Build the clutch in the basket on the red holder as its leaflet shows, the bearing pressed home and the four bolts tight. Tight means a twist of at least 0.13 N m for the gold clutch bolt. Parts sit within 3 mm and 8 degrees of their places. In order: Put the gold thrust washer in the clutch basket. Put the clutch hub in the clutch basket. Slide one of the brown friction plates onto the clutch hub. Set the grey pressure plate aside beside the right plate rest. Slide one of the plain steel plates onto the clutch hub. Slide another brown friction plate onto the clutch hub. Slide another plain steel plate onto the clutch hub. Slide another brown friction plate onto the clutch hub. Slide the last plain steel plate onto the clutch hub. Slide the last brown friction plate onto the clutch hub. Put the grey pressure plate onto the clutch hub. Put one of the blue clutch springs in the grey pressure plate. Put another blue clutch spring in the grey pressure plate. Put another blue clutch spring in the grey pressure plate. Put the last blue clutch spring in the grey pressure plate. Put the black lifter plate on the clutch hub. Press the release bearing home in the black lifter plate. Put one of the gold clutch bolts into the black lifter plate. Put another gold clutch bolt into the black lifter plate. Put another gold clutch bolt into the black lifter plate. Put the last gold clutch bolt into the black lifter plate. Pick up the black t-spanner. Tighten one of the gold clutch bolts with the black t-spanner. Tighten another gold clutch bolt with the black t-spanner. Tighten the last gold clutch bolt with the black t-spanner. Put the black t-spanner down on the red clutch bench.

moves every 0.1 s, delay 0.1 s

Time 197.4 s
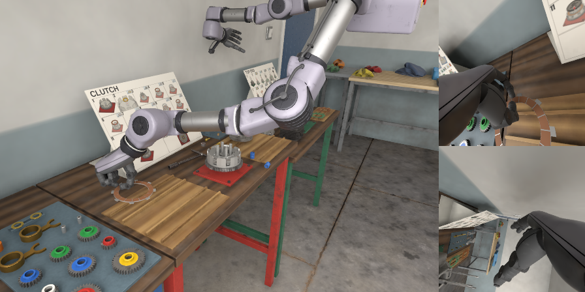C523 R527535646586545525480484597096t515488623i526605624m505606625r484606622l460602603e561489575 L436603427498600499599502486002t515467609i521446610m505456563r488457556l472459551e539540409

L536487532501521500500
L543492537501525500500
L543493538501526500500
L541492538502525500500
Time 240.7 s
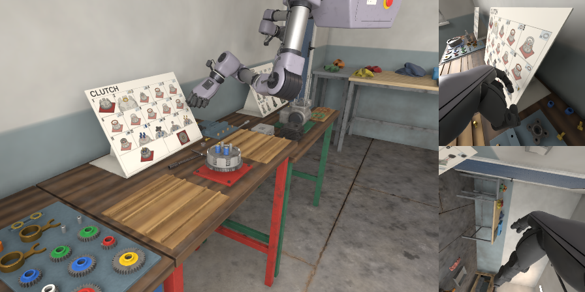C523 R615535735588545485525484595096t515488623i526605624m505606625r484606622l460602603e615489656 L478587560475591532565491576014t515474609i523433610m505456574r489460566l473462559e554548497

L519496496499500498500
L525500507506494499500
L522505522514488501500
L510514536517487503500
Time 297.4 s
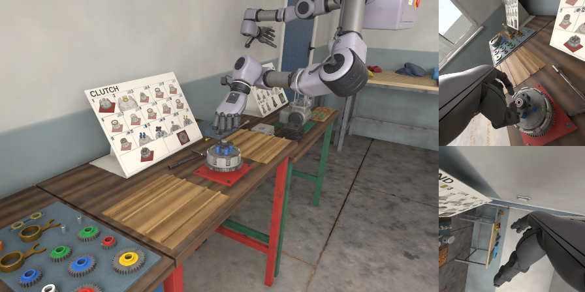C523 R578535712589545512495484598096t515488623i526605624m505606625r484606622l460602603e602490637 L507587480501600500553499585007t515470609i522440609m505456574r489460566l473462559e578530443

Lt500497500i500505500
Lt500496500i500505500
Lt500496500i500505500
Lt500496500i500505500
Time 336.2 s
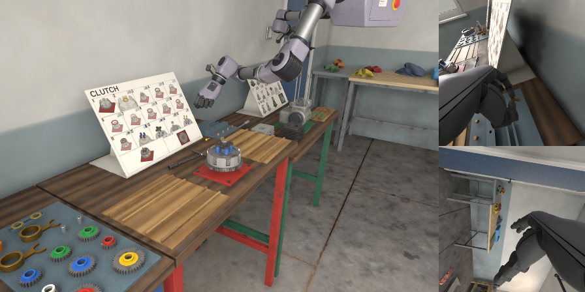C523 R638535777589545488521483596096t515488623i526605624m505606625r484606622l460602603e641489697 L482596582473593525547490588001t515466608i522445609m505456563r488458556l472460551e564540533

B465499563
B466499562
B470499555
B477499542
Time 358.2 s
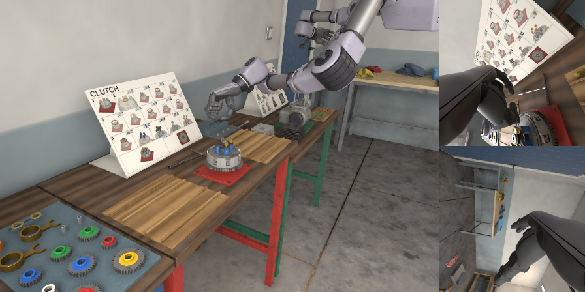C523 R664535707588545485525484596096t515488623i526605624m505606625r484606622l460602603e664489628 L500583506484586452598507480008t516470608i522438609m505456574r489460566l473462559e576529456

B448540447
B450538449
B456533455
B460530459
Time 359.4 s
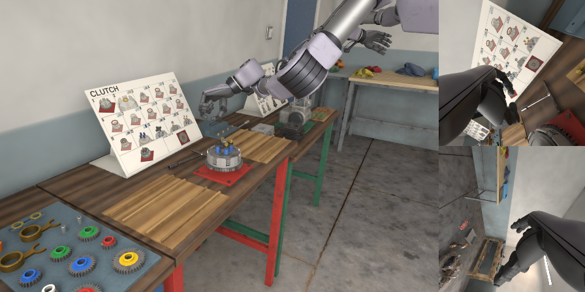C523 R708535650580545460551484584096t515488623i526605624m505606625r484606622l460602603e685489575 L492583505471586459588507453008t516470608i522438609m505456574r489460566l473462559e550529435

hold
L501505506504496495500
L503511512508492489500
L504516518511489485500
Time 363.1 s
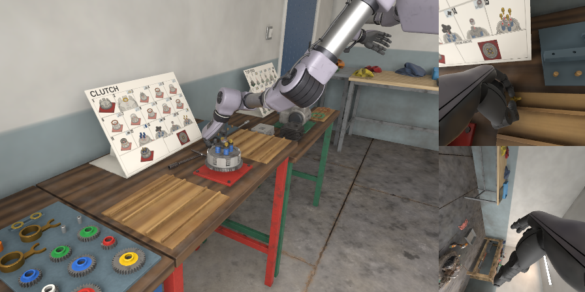C523 R708535650580545460551484584096t515488623i526605624m505606625r484606622l460602603e685490575 L502618530533592520594467493001t516466608i522444609m505456574r489460566l473462559e557541455

Lm500500497r500500497
Lt500496499i500504498m500500497r500500497l500500498
Lt500495499i499505498m500500497l500500498
Lt501495498i500506497m500500497r500500497l500500498
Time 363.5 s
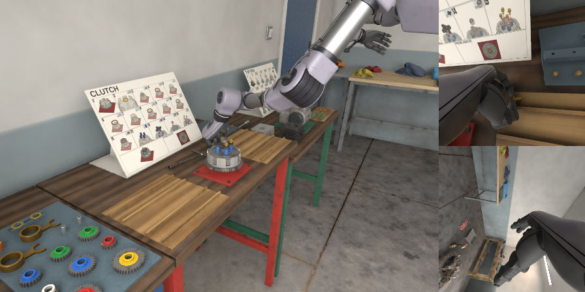C523 R708535650580545460551484584096t515488623i526605624m505606625r484606622l460602603e685489575 L502618530533592520594467493001t516466608i522444609m505456570r489460561l473462556e557541455

Lt501494498m500500497l500499498
Lm500500497r500499497l500499498
L501496500m500500497l500499498
L501489500m500500497r500499498l500499498
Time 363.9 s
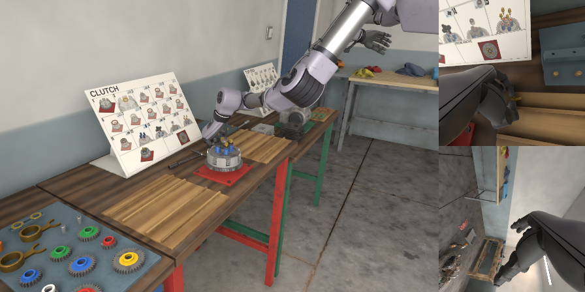C523 R708535650580545460551484584096t515488623i526605624m505606625r484606622l460602603e685489575 L502618530534592520594467493001t516466608i522444610m505456566r488459558l473461553e557541455

L499479500t501495498m500499498r500499498
L498473500t500497498i500503498r500499499l500499499
L500477498498502503500m500500501r500499501
L502486496495505506500i500504498l500500501
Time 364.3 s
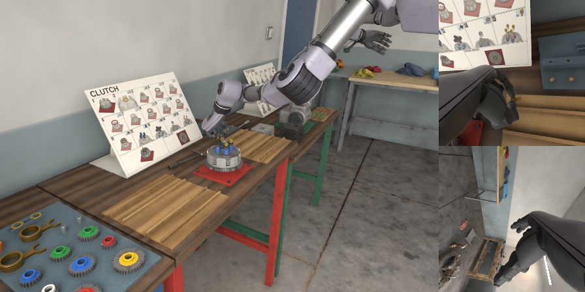C523 R708535650580545460551484584096t515488623i526605624m505606625r484606622l460602603e685489575 L501609530533592520595468493002t516466608i522444609m505455563r488458556l472460551e553537451

L503489491491508512500t501495498
L501488485488511518500t501497499i500502499
L501485478486512523500i500503499m500500501r500501501
L501480472484511527500t501496498i500503498
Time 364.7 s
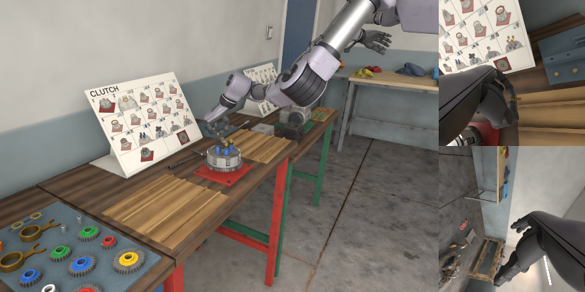C523 R708535650580545460551484584096t515488623i526605624m505606625r484606622l460602603e685489575 L501604524514599503598487483001t516466608i522444609m505456565r488457558l472460552e555537447

L500475466485510529500i500504498r500500499
L500472463486509530500t501495498i500505497m500499499l500500499
L501470462488509530500t501494497m500499498r500499498
L504470463489510530500t501493497i500506497
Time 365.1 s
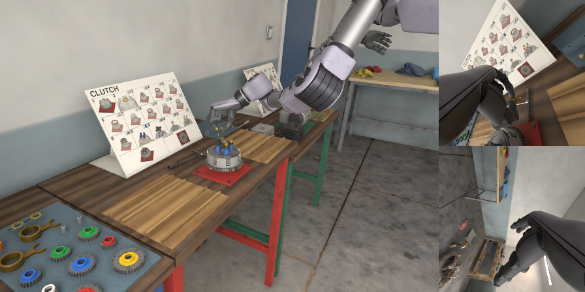C523 R708535650580545460552484584096t515488623i526605624m505606625r484606622l460602603e685489575 L500592509471594483592523469002t516466608i522444609m505455565r488458557l472460552e561537434

L505471463489512531500
L505477466489513529500i499507497m500500499l500499499
L505484470487514527500
L505492473485516526500
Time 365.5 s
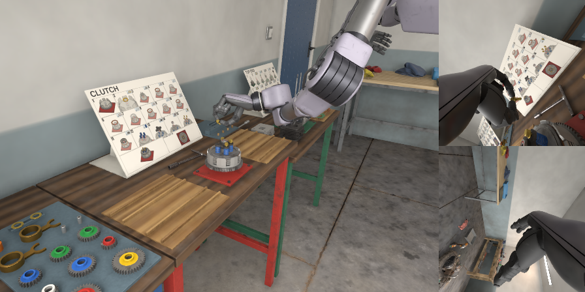C523 R708535650580545460552484584096t515488623i526605624m505606625r484606622l460602603e685489575 L500580494431569479568552448002t515466608i522444610m505455563r488457556l472460551e564529419

L504502476483516525500
L502511477480515523500
L500519479478513521500
L498523482478511518500
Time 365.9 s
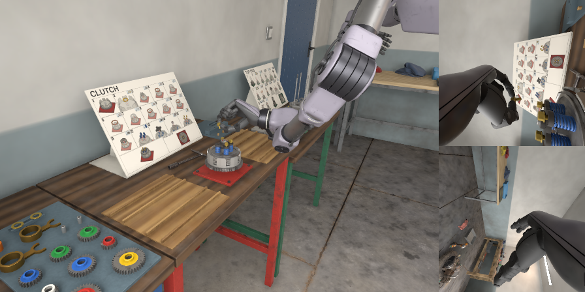C523 R708535650580545460551484584096t515488623i526605624m505606625r484606622l460602603e685489575 L501580484408534483534552422002t515466608i522444610m505455563r488457556l472459551e567524412

L498522486481508514500
L499518490486504509500
L499510495493502504500
L500503498497501501500t501495498i500505497
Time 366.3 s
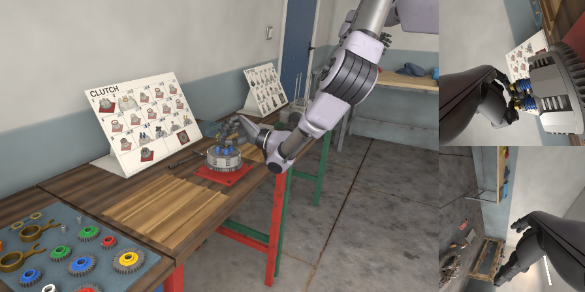C523 R708535650580545460551484584096t515488623i526605624m505606625r484606622l460602603e685489575 L500587479402512487517536408002t515466608i522444610m505455563r488457556l472459551e569527413

Lt501497499i500503498m500500501l500501501
Lm500501502r500501502l500501502
Lm500501503
L500501500499498498500r500501502l500501502
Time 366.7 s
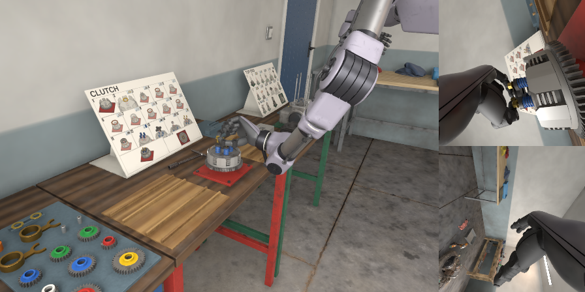C523 R708535650580545460551484584096t515488623i526605624m505606625r484606622l460602603e685489575 L500588479401512487516535408002t516466609i522445610m505456564r488458557l472460552e569527413

L500501500499497497500
L500502501499498497500
L500504500
L500505500
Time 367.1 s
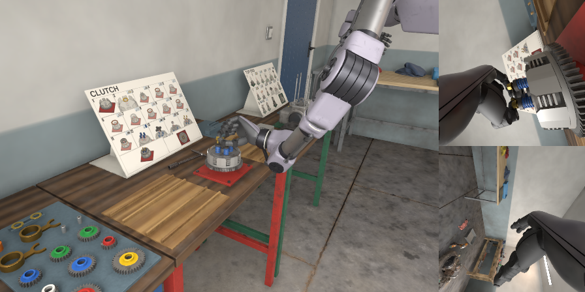C523 R708535650580545460551484584096t515488623i526605624m505606625r484606622l460602603e685489575 L500588479402515484520533408001t516466609i522445610m505456566r488458558l473461553e569527413

L500506500
hold
L500499500t501496499i500504498m500500501r500500501
hold
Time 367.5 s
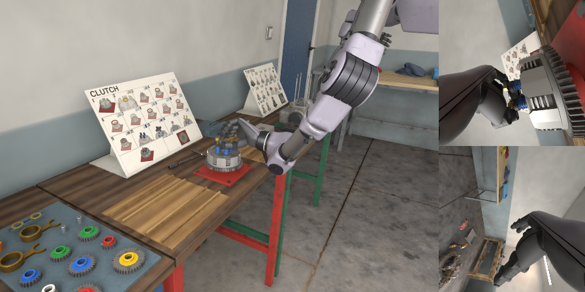C523 R708535650580545460551484584096t515488623i526605624m505606625r484606622l460602603e685489575 L500590479402515484520533408000t516466608i522444610m505456566r488458559l473461553e570528414

Lt501496498m500500499r500499500
Lm500500499r500500499
Ll500500499
hold
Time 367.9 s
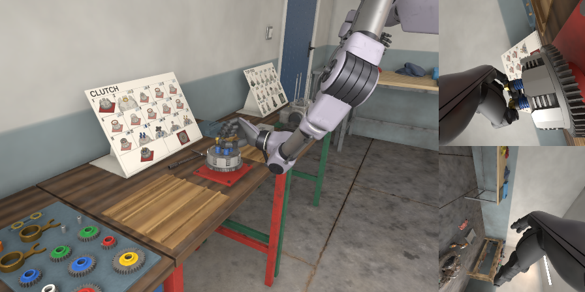C523 R708535650580545460551484584096t515488623i526605624m505606625r484606622l460602603e685489575 L500590479402515484520533408000t515466608i522444610m505456566r488458559l473461553e570528414

Lt501497499i500503499
Lt500499500i500501500l500500501
Lt500501500i500499500l500500501
hold
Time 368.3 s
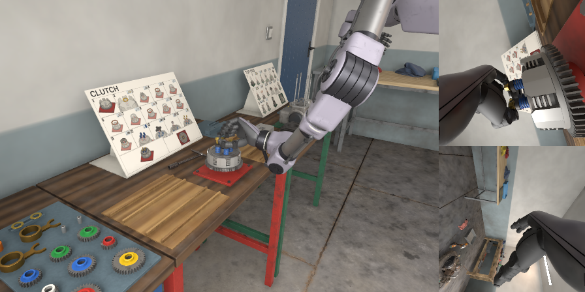C523 R708535650580545460551484584096t515488623i526605624m505606625r484606622l460602603e685489575 L500590479402515484520533408000t515466609i522444610m505456566r488458558l473461553e570528414

Lt500502500i500498500
Lt500503500i500496500m500500502r500500502l500500501
Lt500504500i501494500m500501505r500501505l500501503
Lm500500506r500501505l500501504
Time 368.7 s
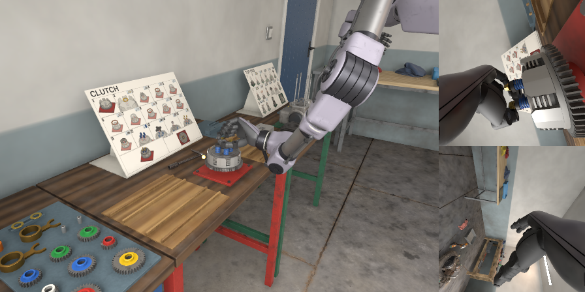C523 R708535650580545460551484584096t515488623i526605624m505606625r484606622l460602603e685489575 L500590479402515484520533408005t515468608i522441610m505456567r488458559l473461554e570528414

Lt500501500m500500505r500501505l500501504
Lm500500504
Ll500500502
Lr500500501
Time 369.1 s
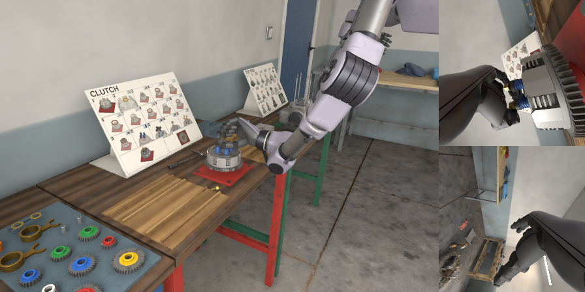C523 R708535650580545460551484584096t515488623i526605624m505606625r484606622l460602603e685489575 L500590479402515484520533408008t515470608i522437610m505457573r489460565l473462559e570528414

hold
hold
hold
L504493500
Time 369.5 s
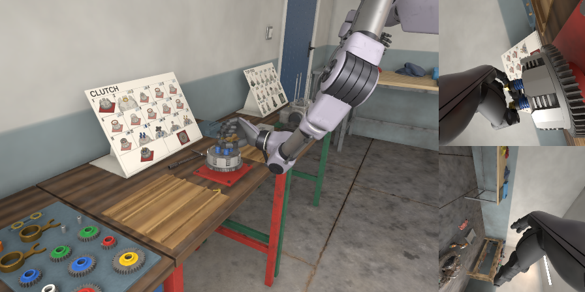C523 R708535650580545460551484584096t515488623i526605624m505606625r484606622l460602603e685489575 L500590479402515484520533408008t515470608i522437610m505457574r489460566l473462559e570528414

L508485501
L509481501
L508481501
L505488501
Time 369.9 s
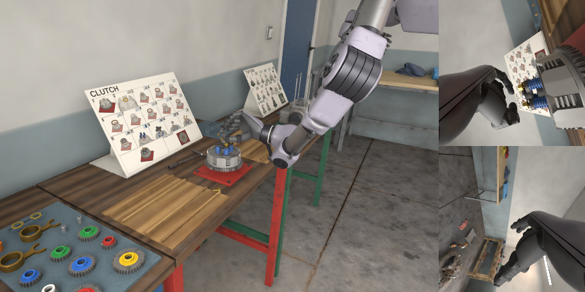C523 R708535650580545460551484584096t515488623i526605624m505606625r484606622l460602603e685489575 L503583479402516484520533408008t515470608i522437610m505457574r489460566l473462559e569525411

L502496500500500501500
hold
hold
L500493500t500503500i500497500
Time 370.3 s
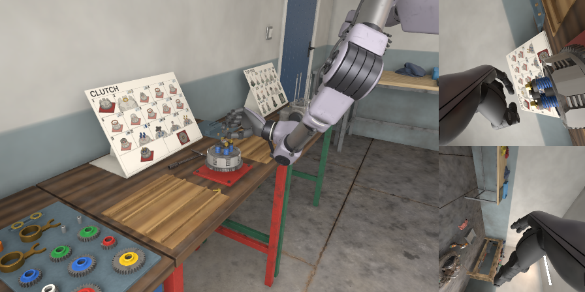C523 R708535650580545460551484584096t515488623i526605624m505606625r484606622l460602603e685490575 L504581479402515484520533408008t515470608i522437610m505457574r489460566l473462559e569523409

L500487500t500504500i500496500
L500485500
L500487500
L500492500
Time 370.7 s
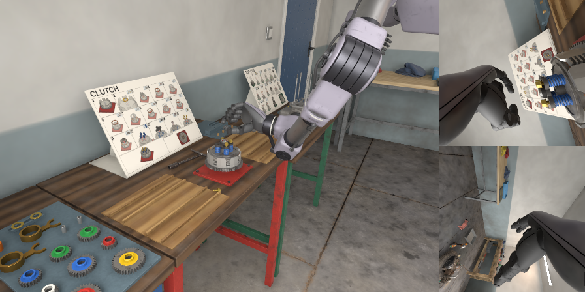C523 R708535650580545460551484584096t515488623i526605624m505606625r484606622l460602603e685489575 L504576479402515484520533408013t515473608i523434610m505457574r489460566l473462559e566520408

hold
hold
hold
B501500503
B503502511
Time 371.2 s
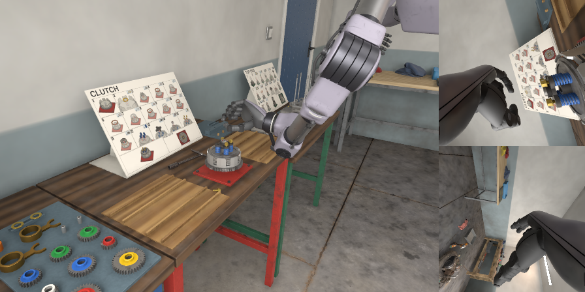C523 R708535650580545460551484584096t515488623i526605624m505606625r484606622l460602603e685489575 L504575479402515484520533408014t515474608i523434610m505457574r489460566l473462559e565518407

B505504522
B508506534
B511508546
B513510556
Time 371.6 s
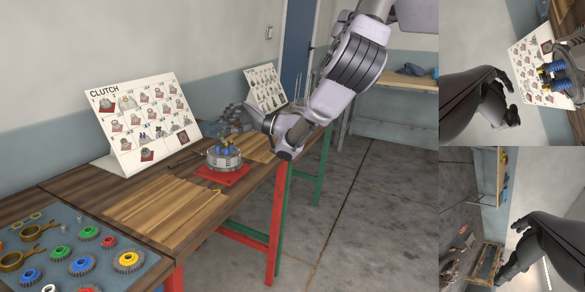C523 R696535654582545465546484587096t515488623i526605624m505606625r484606622l460602603e677489578 L502575471403515478525533409014t515474608i523434610m505457574r489460566l473462559e567518403

B515511564
B516512569
B518514575
B518514577
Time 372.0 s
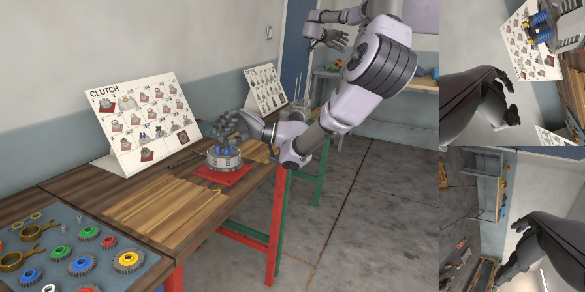C523 R655535662587545480529484594096t515488623i526605624m505606625r484606622l460602603e651490583 L499575447409515461542533415014t515474608i523434610m505457574r489460566l473462559e575518392

B518514579
B517514576
B517513573
B516512569
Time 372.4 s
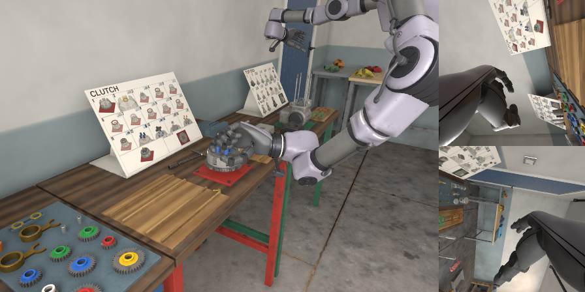C523 R602535661590545501507484598096t515488623i526605624m505606625r484606622l460602603e617490584 L501575415421515441560533427014t515474608i523434610m505457574r489460566l473462559e588518379

B515511564
B513510554
B511508545
B508506533
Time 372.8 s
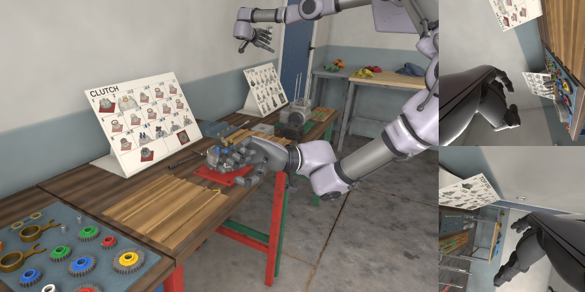C523 R560535651588545519488484598096t515488623i526605624m505606625r484606622l460602603e589490578 L508575390433515427573533440014t515474608i523434610m505457574r489460566l473462559e600518372

B505504522
B502501510
hold
hold
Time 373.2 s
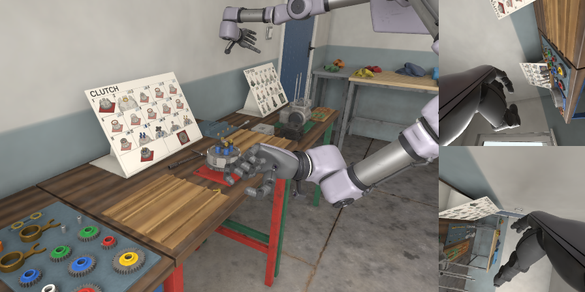C523 R545535645586545525481484597096t515488623i526605624m505606625r484606622l460602603e580490574 L511575381439515422577533445014t515474608i523434610m505457574r489460566l473462559e605518370

hold
hold
hold
L499504510503501497500
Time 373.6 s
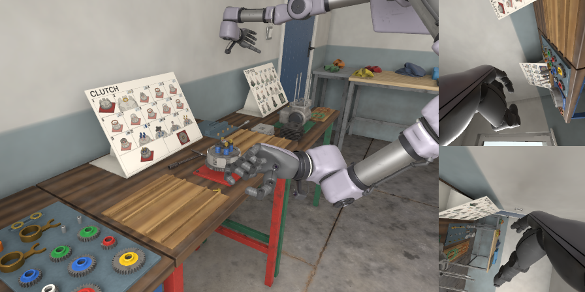C523 R546535645586545525481484597096t515488623i526605624m505606625r484606622l460602603e580489575 L512575382439515422577533446014t515474608i523434610m505457574r489460566l473462559e605518370

L497509521507502493500
L496513533511502490500
L494517540513503487500
L494519544514504485500
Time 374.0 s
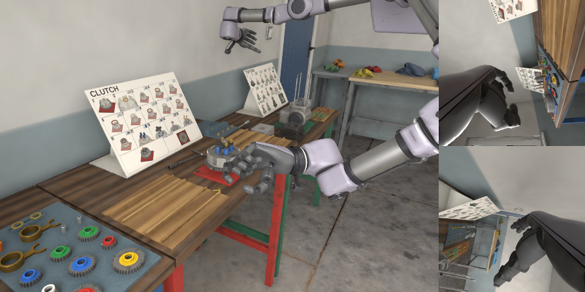C523 R546535645586545525481484597096t515488623i526605624m505606625r484606622l460602603e580489574 L511579390439527425579531447014t515474608i523434610m505457574r489460566l473462559e607521373

L493519546515504484500
L493519546515504484500
L493520546514504484500
L492520547514504483500
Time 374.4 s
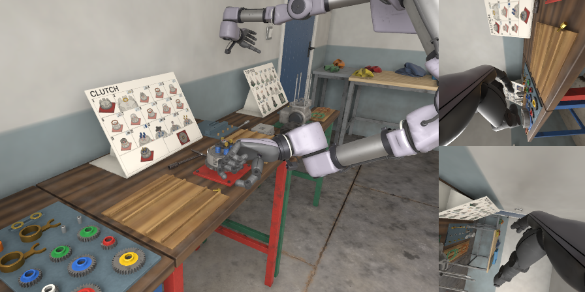C523 R546535645586545525481484597096t515488623i526605624m505606625r484606622l460602603e580489574 L508589410445555437583523449014t515474608i523434610m505457574r489460566l473462559e611531382

L492520547514504482500
L492520546513504483500
L492521545513504483500
L492523543512504483500
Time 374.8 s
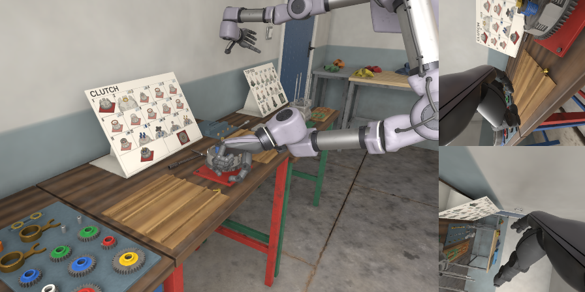C523 R546535645586545525481484597096t515488623i526605624m505606625r484606622l460602603e580489574 L505598430459578453584512448014t515474608i523434610m505457574r489460566l473462559e612543400

L494524536509503485500
L497524523506502491500
L499520509503501496500
L500512501
